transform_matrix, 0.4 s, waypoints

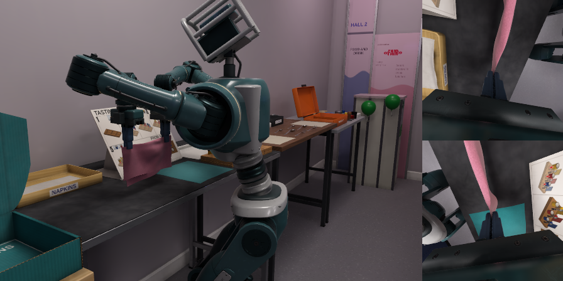R 290 -110 1007, 0 0 -100, 94 -35 0, 2. L 355 68 1014, 0 0 -100, -93 36 0, 2. Base. Camera -184 1163 1263, 22 -96 -19, -97 -23 0
right matrix: 0.345 0.938 0.001 0.290 0.938 -0.345 0.002 -0.110 0.002 0.000 -1.000 1.007; gripper: 0.002
left matrix: -0.357 -0.934 -0.003 0.355 -0.934 0.357 -0.002 0.068 0.003 0.003 -1.000 1.014; gripper: 0.002
base: 0.000 0.000 0.000

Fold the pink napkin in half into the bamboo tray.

right matrix: 0.346 0.938 0.001 0.290 0.938 -0.346 0.002 -0.110 0.002 0.000 -1.000 1.007; gripper: 0.000
left matrix: -0.357 -0.934 -0.004 0.355 -0.934 0.357 -0.002 0.068 0.004 0.003 -1.000 1.014; gripper: 0.004
